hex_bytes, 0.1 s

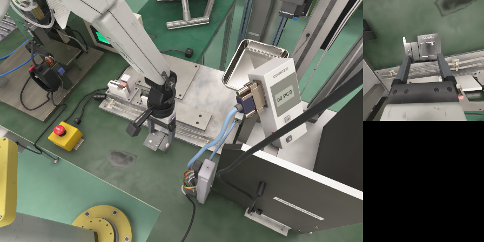R -85 591 300, -10 96 -24, -86 4 52, 57. Camera 1405, -4 87 50, 100 5 0

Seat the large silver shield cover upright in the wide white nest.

7D48397868366747D332E
